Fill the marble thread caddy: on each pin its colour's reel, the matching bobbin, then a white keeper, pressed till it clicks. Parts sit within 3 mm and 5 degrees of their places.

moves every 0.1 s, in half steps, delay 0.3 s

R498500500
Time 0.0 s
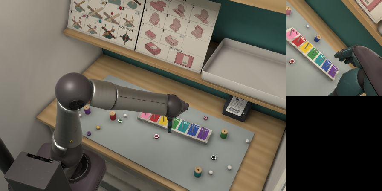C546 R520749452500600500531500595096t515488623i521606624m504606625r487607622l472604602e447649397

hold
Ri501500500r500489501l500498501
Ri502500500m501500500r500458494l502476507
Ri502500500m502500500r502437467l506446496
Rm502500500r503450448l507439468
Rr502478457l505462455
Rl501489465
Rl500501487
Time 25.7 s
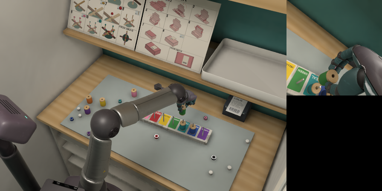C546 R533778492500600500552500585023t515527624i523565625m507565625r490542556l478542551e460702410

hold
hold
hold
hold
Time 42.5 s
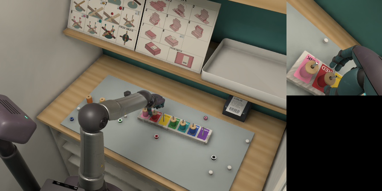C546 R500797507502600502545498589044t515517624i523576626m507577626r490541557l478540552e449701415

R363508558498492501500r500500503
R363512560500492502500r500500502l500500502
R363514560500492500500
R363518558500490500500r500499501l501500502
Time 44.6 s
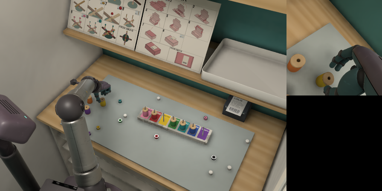C546 R431804537500600500531500595034t515522624i524571626m507572626r490540566l478539560e426707433

Rt501507498i500497499m500496498r500500499l501500499
R503498497t501513497i499495499m499495498r500500497l501500497
R512486493t501513497i499494499m499494498
R524472488t501513497i499493498m500493498r500500497l501500497
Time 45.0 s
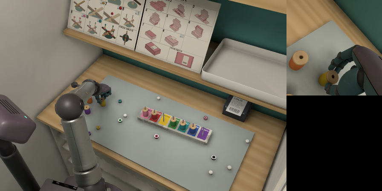C546 R431808537500600500531500595026t515525624i524565625m507566626r490540566l478539560e425708435

R547454477500502500500t501513497i499492498r500500497l501501497
R571444466500504500500
R594436456500506500500r500500497l500500498
R610434450500506502500l500500498
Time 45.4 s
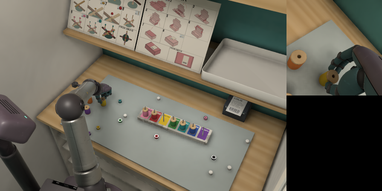C546 R432806537500600500531500595023t515527624i524565625m506565625r490540563l479539556e426707434

R617434445500506502500r500501497
R622436444500506500500
R622440442500506500500l500501499
R624446443500506500500
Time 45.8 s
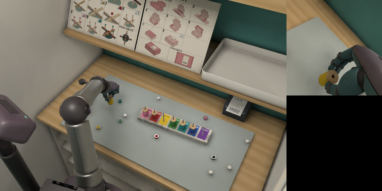C546 R445797531500600500534500594023t515527624i524564625m507565625r491540559l479539553e433703426

R626450442500508500500r499501499l500501499
R626454442
R629460440500508500500
R629466438r500501499l500501499
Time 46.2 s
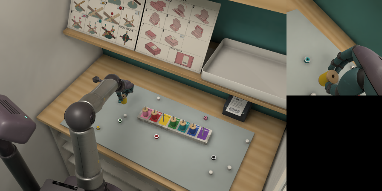C546 R465787522499600500537500593023t515527624i524564625m507565625r491541557l479540552e439700416

R632478437500508500500
R631488439
R622502444500506498500
R606514451500506498500
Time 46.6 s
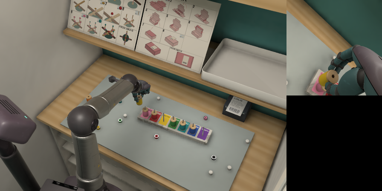C546 R486781513499600500540500591023t515527624i524564625m507565625r490542557l478541551e442699411

R580520461
R557522471500504500500
R534514482
hold
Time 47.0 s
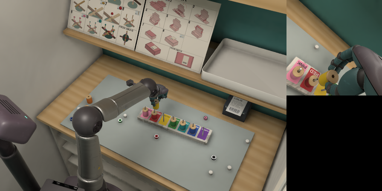C546 R506780504499600500544500590023t515527624i524564625m507565625r490542556l478542551e446700411

R505502495
hold
hold
R499504498
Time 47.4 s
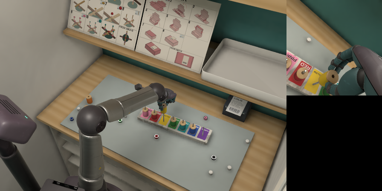C546 R513783501499600500545500589023t515527624i524564625m507565625r490542556l478542551e449700413

R499510498502500499500
R499518498
R499526496
R499544498
R499562498
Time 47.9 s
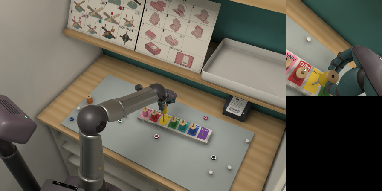C546 R513784501500600500545500589023t515527624i524564625m507565625r490542556l478542551e449700413

R499574498
R500574498
R501560496
R500542498
